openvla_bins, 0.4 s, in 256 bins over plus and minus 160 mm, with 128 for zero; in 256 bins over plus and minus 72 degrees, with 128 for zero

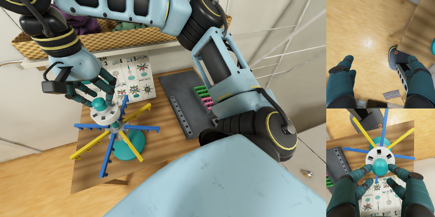R -179 -31 307, -1 58 82, -99 9 -7, 31, tips 18 -25 131, 19 23 131, -19 21 131, -19 -25 131. L -483 251 230, 0 59 81, 79 -50 36, 112, tips 19 66 131, 19 -66 131, -19 -66 131, -19 66 131. Base. Head -38 54. Camera 571, 0 -59 -81

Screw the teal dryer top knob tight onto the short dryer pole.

131 128 128 128 138 143 47 128 132 127 128 125 127 128 123 126 128 135 126 128 128 128 128 128 128 255 128 128 128 128 128 128 128 128 128 128 128 128 128 128 128 128 128
